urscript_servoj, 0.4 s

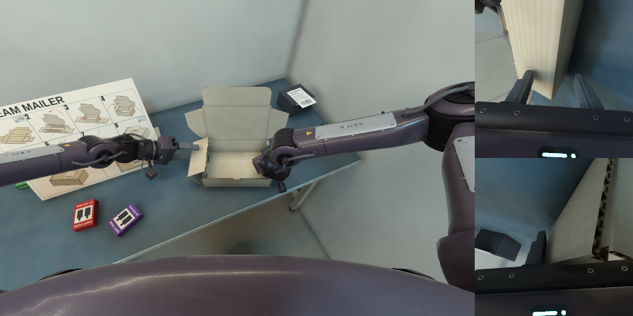R joints 89 29 -121 108 -49 -53 135, 526 -113 836, 69 -6 -72, -28 89 -35, 22. L joints 82 64 -119 98 -5 26 140, 517 163 865, 31 -80 -52, 0 55 -84, 60. Torso joints 719. Base. Head 0 56. Camera 120 0 1419, 56 0 -83, 0 -100 0
servoj([1.5542, 0.5122, -2.1201, 1.8873, -0.8611, -0.9305, 2.3625]) # right
rq_move(204) # right
servoj([1.4311, 1.1254, -2.0791, 1.7071, -0.0874, 0.4508, 2.4485]) # left
rq_move(115) # left
set_torso([0.719])
set_base([0.000, 0.000, 0.0000])
set_head([-0.0014, 0.9791])

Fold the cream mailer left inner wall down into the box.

servoj([1.5292, 0.4753, -2.1615, 1.8498, -0.8034, -0.9717, 2.3357]) # right
rq_move(216) # right
servoj([1.5842, 1.0047, -2.0941, 1.7988, -0.3269, 0.1764, 2.4974]) # left
rq_move(116) # left
set_torso([0.721])
set_base([0.000, 0.000, -0.0003])
